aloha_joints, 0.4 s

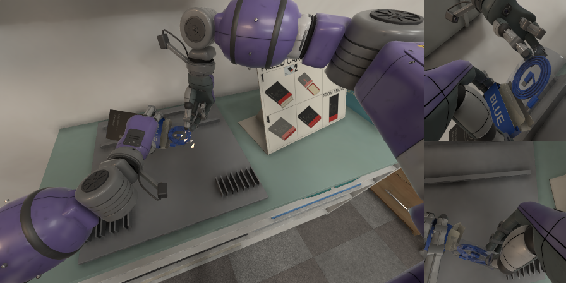R joints 119 34 -92 86 102 -89 94, 499 -74 171, -55 49 -68, 49 -46 -74, 4, tips 15 36 124, 23 54 125, 7 55 125, -10 43 56. L joints 72 41 -73 127 -20 -61 64, 527 21 147, 69 -11 -72, -63 40 -67, 82, tips 16 0 125, 23 -97 126, 6 -97 126, -10 -44 56. Torso joints 413. Base. Head -19 49. Camera 166 -25 490, 62 -21 -76, -32 -95 0
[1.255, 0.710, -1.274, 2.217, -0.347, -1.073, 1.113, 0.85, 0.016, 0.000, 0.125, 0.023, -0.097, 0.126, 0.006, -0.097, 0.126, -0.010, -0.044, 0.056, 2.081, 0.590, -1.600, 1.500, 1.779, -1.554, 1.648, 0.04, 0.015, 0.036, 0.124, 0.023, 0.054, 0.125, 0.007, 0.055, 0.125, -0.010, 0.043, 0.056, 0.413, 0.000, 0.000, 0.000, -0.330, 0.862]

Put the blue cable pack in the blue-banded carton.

[1.255, 0.710, -1.274, 2.218, -0.347, -1.073, 1.113, 0.70, 0.015, -0.017, 0.125, 0.023, -0.090, 0.127, 0.006, -0.088, 0.126, -0.010, -0.044, 0.056, 2.069, 0.607, -1.581, 1.501, 1.776, -1.519, 1.638, 0.00, 0.016, 0.053, 0.118, 0.021, 0.045, 0.121, 0.006, 0.047, 0.120, -0.010, 0.043, 0.056, 0.413, 0.000, 0.000, 0.000, -0.330, 0.861]
